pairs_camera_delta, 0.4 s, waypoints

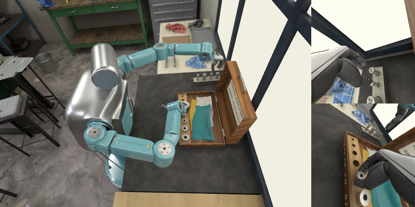R 182 64 1172, 13 60 79, 63 -66 41, 24, tips 14 25 125, 21 64 126, 4 65 126. L 426 -247 1268, 12 63 77, -85 47 -25, 36, tips 15 -21 125, 21 -72 126, 4 -72 125. Base. Camera 1005, -12 -63 -77

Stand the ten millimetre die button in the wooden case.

R: position x=-3 y=-19 z=-30 rotation rx=+0.1 ry=+0.0 rz=+0.0 grip=+17 thumb thumb_x=+1 thumb_y=-9 thumb_z=+0 index index_x=+0 index_y=+12 index_z=+0 middle middle_x=+0 middle_y=+11 middle_z=+0 | L: position x=+0 y=+0 z=+0 grip=-1 thumb thumb_x=+0 thumb_y=+0 thumb_z=+0 index index_x=+0 index_y=+0 index_z=+0 middle middle_x=+0 middle_y=+0 middle_z=+0 | base forward=+0 left=+0 turn_left=+0.0
